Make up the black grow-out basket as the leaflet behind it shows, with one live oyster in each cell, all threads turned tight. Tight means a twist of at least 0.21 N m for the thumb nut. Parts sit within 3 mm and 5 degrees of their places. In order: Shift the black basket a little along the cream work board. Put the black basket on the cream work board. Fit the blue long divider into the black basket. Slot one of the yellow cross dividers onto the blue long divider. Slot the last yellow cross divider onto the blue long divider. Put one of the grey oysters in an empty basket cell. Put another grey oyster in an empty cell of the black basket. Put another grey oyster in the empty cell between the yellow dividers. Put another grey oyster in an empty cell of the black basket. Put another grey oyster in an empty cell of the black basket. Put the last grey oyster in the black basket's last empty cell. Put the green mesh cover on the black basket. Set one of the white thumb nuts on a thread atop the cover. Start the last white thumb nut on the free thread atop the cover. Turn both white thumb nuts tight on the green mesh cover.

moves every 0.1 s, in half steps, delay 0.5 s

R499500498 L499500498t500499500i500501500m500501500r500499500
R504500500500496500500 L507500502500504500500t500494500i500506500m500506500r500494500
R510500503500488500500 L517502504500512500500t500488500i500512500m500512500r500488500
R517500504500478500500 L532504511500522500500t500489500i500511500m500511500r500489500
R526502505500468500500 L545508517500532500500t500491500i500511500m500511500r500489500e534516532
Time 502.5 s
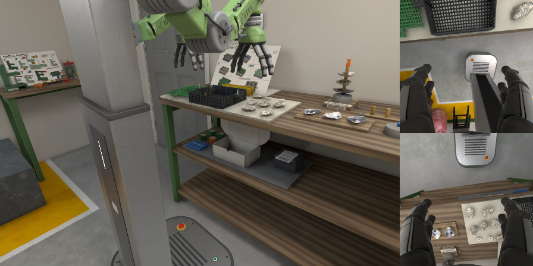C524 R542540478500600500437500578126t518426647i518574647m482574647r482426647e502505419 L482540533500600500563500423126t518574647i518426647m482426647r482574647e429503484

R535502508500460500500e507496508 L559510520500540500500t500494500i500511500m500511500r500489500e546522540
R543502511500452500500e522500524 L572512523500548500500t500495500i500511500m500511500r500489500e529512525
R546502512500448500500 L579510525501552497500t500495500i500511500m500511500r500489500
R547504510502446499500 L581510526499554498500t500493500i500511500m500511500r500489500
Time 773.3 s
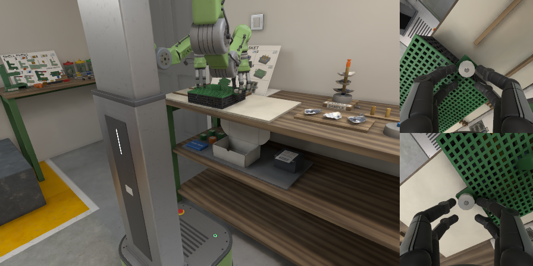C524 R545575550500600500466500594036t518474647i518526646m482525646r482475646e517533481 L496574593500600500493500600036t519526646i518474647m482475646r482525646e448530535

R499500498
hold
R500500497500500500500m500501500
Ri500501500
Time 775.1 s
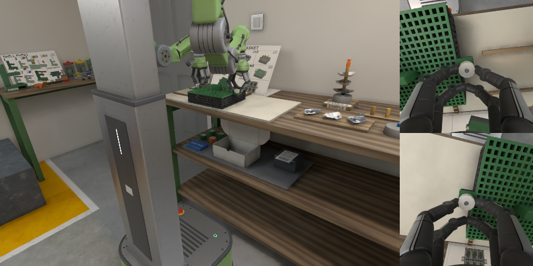C524 R543575553499600500415500553021t519482645i518519645m482505640r482495640e517530482 L495575596500600500439500579022t518519645i518481645m482494640r482504640e449528536

R504500485500586500500 L501498484500578500500
R502500489500574500500 L499498488500566500500
R500500490500558500500 L497496490500550500500
R497500492500542500500 L499496491500536500500
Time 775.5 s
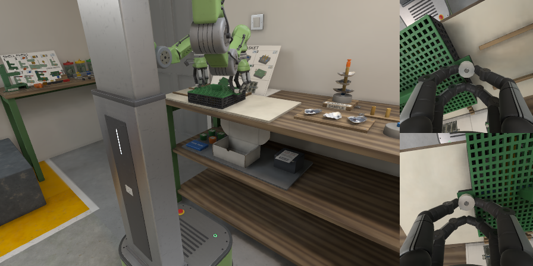C524 R544575552500600500435500576021t518482646i518519645m482505641r482495641e517532481 L495575595500600500463500593021t519519645i518481645m482495640r482504641e449529536

R497500495500524500500 L498498494500520500500
hold
Rt504530484i499461478
hold
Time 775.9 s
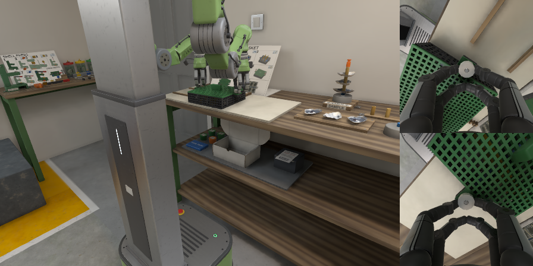C524 R545575549500600500494500600021t516481646i518519645m482505641r482495641e517534480 L496575592501600500521500598022t519519646i518482645m482495640r482504641e448531534

Ri499461478
Ri498461478
Rt502524489i499469485m500481489r500519489 Lt499477490i501531485m500519490r500481490
Rt501508497i499489496m500493497r500507497 Lt500492497i500511496m500507497r500493497
Rt500499500i500500501m500501500r500499500 Lt500501500i500499500m500499500r500501500
Rt501499500i500501500 Lt500501500
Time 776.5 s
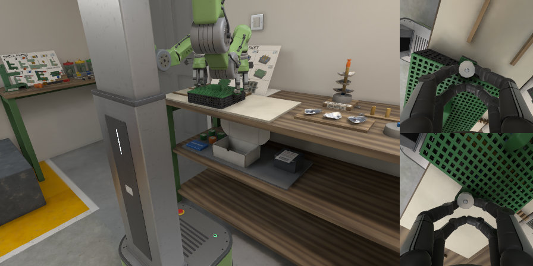C524 R545575548500600499507501600021t515481646i518518645m482505641r482495641e517535480 L495575592501600500533499594022t519519646i518482645m482495640r482504641e448532534

Rt501499500i500502500m500501500r500499500 Lt500501500i500499500m500499500r500501500
Rt501499500i500503500m500501500r500499500 Lt500501500i500498500m500498500r500501500
Rt501495500i500506500m500508501r500492501 Lt500505500i500494500m500492501r500508501
Rt502492500i500510501m500515503r500485503 Lt499508500i500493500m500485503r500515503
Rt503495500i500512501m500516504r500484504 Lt499506500m500485504r500516504
Ri500511501m500513503r500487503 Lt499501500m500488503r500513503
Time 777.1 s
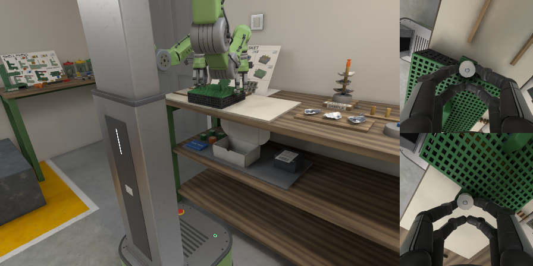C524 R545575548500600500508500600025t514478646i518520646m482507642r482493641e517535480 L495574592501600500533499594026t519522646i518480646m482493641r482507642e448532534

Ri500509502r500492502 Lm500493502r500508502
Rt501502500i500502501m500499501r500501501 Lt500498500i500502500m500500501r500499501
R499498498t501508500i500492501m500491501r500508501 Lt500493500i500508501m500508501r500491501
R498498497t500511501i500489501m500490501r500511501 Lt500488500i500511501m500511501r500489501
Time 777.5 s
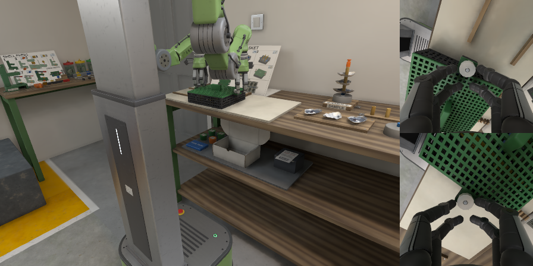C524 R545575548500600500508500600037t516472646i518525645m482517644r482483643e517535480 L495574592501600500533500594038t519529647i518474646m482483643r482516644e448532534

R498498497t500512500i500489500m500495500r500506500 L500498500t500488500i500511500m500509500r500495500
R498498497t500499500i500488500m500495500r500506500 Lt500501500i500506500r500495500
Rt500506497i500493498m500491497r500508497 Lt500494497i500510496m500507497r500491497
R499498498502502499500t500507497i500493497m500491497r500509497 Lt500482492i500526488m500522489r500476489
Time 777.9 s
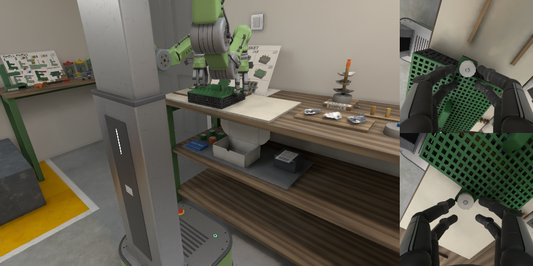C524 R545575548500600500508500600042t518473646i518531646m482525646r482475646e517535480 L495574592501600500533500594038t518528647i518473646m482475646r482524646e448532534

Rt500512497i500491496m500489496r500510496 Lt500471486i500539477m500534479r500465478
R499498498500504500500i500489496m500492497r500508497 Lt500469484i500541474m500530480r500470479
R499498498500508500500t500511496i500487495m500493497r500506497 Li500542475m500528482r500472481
R499498496500514500500t500512496i500486495r500506498 Lt500469485
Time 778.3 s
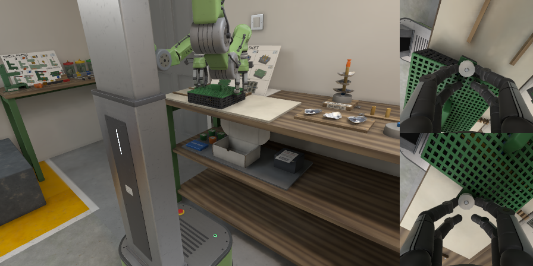C524 R544574548500600500508500600025t518480648i518521647m482517647r482484647e517535480 L496574592501600500533500594026t518521648i518480648m482485647r482516647e448532534

R499498496500522500500t500513495i500485494m500493497r500507497
R498498494500530500500t501514495i500483494m500492497r500508497
R498498494500534500500t501515494i500482493m500491495r500509495
R498498494502534499500t501516494i500481493m500490495r500510495
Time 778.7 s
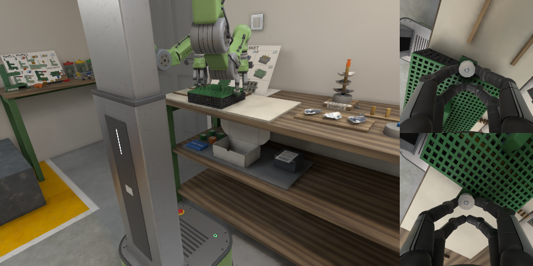C524 R544575548500600500511500599023t518481647i518520646m482506643r482493643e517535479 L496575592501600500533500594022t519520646i518482646m482495642r482505642e448532534

R498498494502528499500t501517493i500479492m500488494r500512494
R497498495500522500500
Rt501518492i500477490m500486493r500514493
Rt501519492i500475489m500485492r500515492
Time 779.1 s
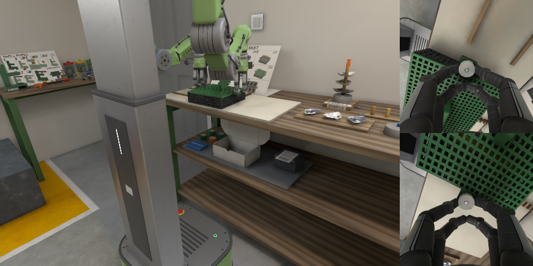C524 R544575547500600500525500597023t518481647i518520646m482506643r482494643e517536479 L496575592501600500533500594022t519519646i518482646m482495642r482505642e448532534

hold
Rt501521491i500473488m500483491r500517491
Ri500472487m500482490r500518490
Rt501522490i500471486m500481489r500519489
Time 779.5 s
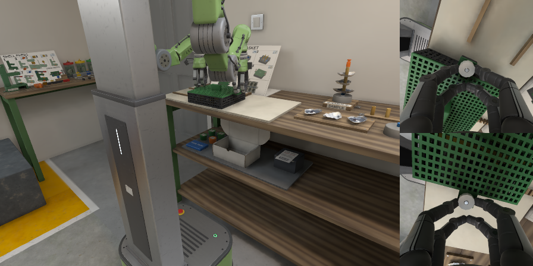C524 R544575546500600500544500590023t518481647i518520646m482505643r482494643e516537478 L496575592501600500533500594022t519519646i518482646m482495642r482505642e448532534

Rt501523490i499470486m500480489r500520489
Rt501524489i499469485m500479488r500521488
Ri499468484m500478487r500522487
Rt501525488i499467483m500477486r500523486
Rt501526487i499465482m500476485r500524485 L500496497
hold
Rt501528486i499463480m500475483r500526483
Ri499462479m500474482r500527482 Lt499470485i501542475
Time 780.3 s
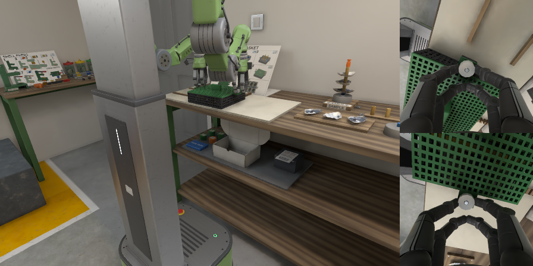C524 R544575546500600500544500590022t518482647i518520646m482505643r482495643e516537478 L496575592501600500533500594022t519519646i518482646m482495642r482505642e448532534

Rt501529485i499461478m500473481r500528481 Li501542475
Li501542475
Rt500516494i500478491m500485492r500516492 Lt500484494i501523490m500515492r500485492
Rt500500501i500499500m500499500r500501500 Lt501500500i500501500m500501500r500499500
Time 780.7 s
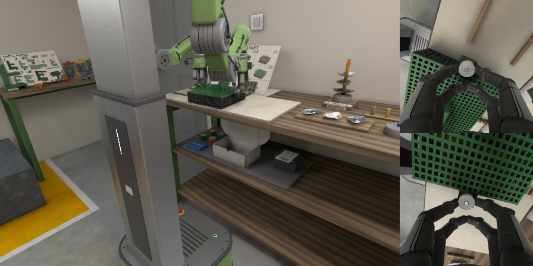C524 R544575546500600500544500590022t518482646i518520646m482505643r482495643e516537478 L496575592501600500533500594022t519519646i518482646m482495642r482505642e448532534

Rt500499500i500501500m500501500r500499500 Lt500501500i500499500m500499500r500501500
Rt500499500i500501500m500501500r500499500 L499496498t500501500i500499500m500499500r500501500
Rt500499499i500502500m500501500r500499500 Lt500501499i500499499m500499499r500501499
Rt500498499m500502499r500498499 Lt500502499i500498499m500498499r500502499
Rt501492500i500509500m500515502r500485502 Lt500509500i500492499m500486502r500515502
Rt501491500i500508500m500517503r500483503 Lt499507501i500493500m500483504r500517504
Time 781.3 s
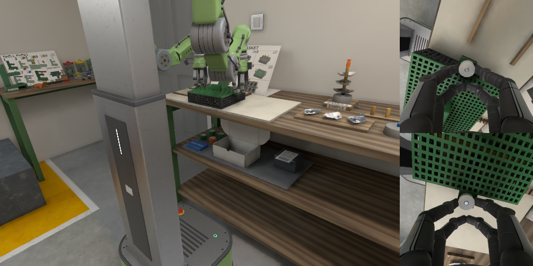C524 R544575546500600500545500590023t517481647i518520646m482505643r482494643e516537478 L496574592501600500533500594023t519520646i518481647m482494642r482505643e448532534

Rt501495500i500505500m500516503r500484503 Lt499504500m500485503r500516503
Rt500499500i500499500 Lt500499500m500491502r500509502
R500498497t500501500i500498500m500505501 Lm500495501r500505501
Rr500497500 Lt500499500m500497501
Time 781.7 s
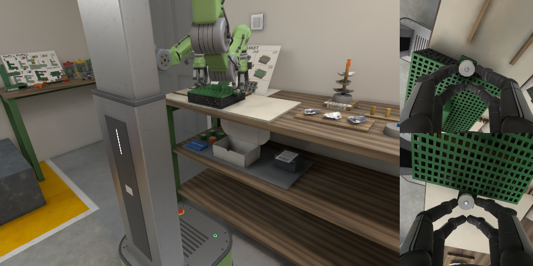C524 R544575546500600500545500589030t517478647i518523646m482508643r482491643e516537478 L496574592501600500533500594030t519523646i518478646m482491642r482508642e448532534

Rm500502500
Rr500499500 L500500497r500501500
Rm500501500
Lm500499500
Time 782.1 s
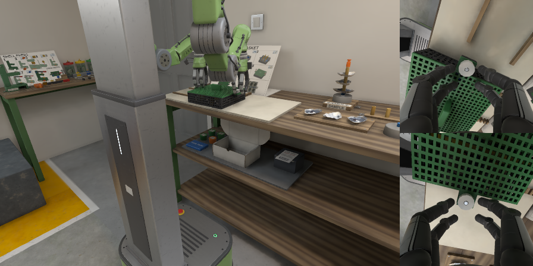C524 R544574546500600500545500589042t518471647i518529647m482525646r482474646e516537478 L496574592501600500533500594041t519529646i518472646m482475646r482526646e448532534

L499498498
hold
R499496498t500497500i500503500m500503500r500497500 L499496498t500503500i500497500m500497500r500503500e503508505
R499486498t500492500i500508500m500509500r500491500 L499484498t500509500i500492500m500491500r500509500
R499472498t500487500i500514500m500514500r500486500 L499466498t500514500i500486500m500486500r500514500
R502452496t500489500i500512500m500512500r500488500 L493448500m500488500r500512500
R507440490t500493500i500508500 L484436509r500508500
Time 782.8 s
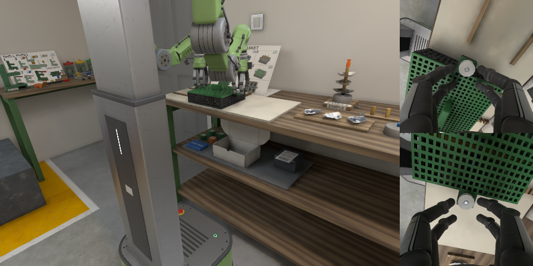C524 R544574546500600500545500589040t518472647i518528647m482528647r482472646e517537478 L496574592501600500533500594040t518528646i518472646m482472646r482528647e448532534

R525440477 L463440524
R544448461 L443452538t500501500
R554456452 L430462547
R557464452 L429468548
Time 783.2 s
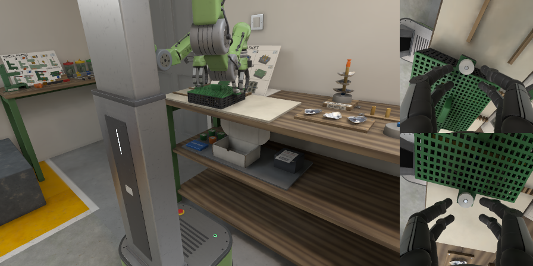C524 R544572547500600500545500589055t518464647i518535647m482535647r482465647e517535479 L496571592501600500533500594056t518536646i518465647m482465647r482535647e448531535

R552472456 L437474542
R542476463 L447478535
R530482474 L460482526
R519490482 L474488516
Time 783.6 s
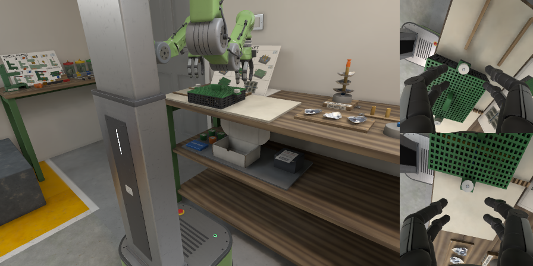C524 R549560542500600500545500589069t518457647i518542647m482542647r482458646e518525477 L488559597501600500533500594069t518542646i518458646m482458646r482543647e447524537

R510494490 L487494506
hold
hold
hold
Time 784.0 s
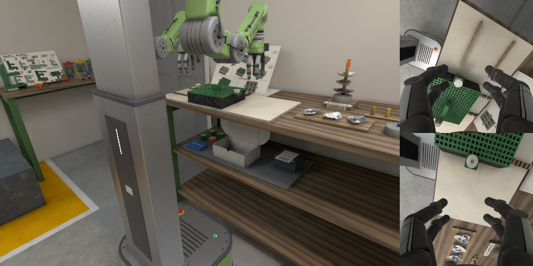C524 R559554534500600500545500589069t518457647i518543647m482542647r482458646e521519473 L476554606501600500533500594069t518543646i518458646m482458646r482543647e445519541

hold
hold
hold
hold
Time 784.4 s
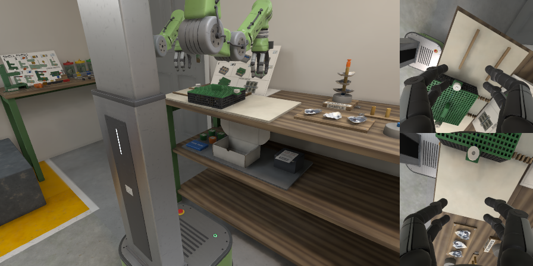C524 R563552531500600500545500589069t518457647i518543647m482542647r482458646e522517472 L471552609501600500533500594069t518543646i518458646m482458646r482543647e444518543

hold
hold
hold
hold
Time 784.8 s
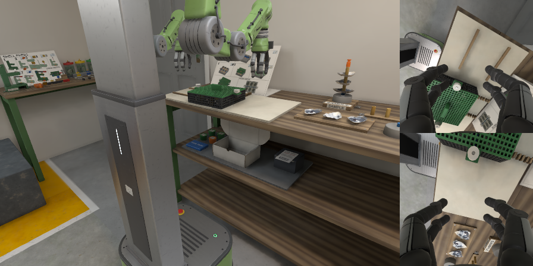C524 R563552531500600500545500589069t518457647i518543647m482542647r482458646e521517472 L472552609501600500533500594069t518543646i518458646m482458646r482543647e444518543

hold
hold
hold
hold
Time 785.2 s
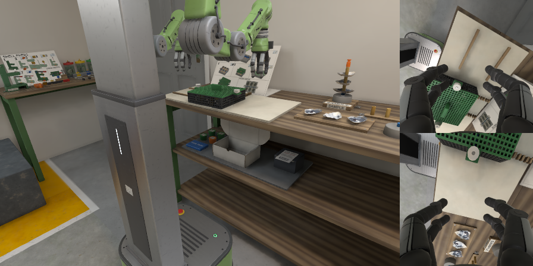C524 R563552531500600500545500589069t518457647i518543647m482542647r482458646e521517472 L472552609501600500533500594069t518543646i518458646m482458646r482543647e444518543

done
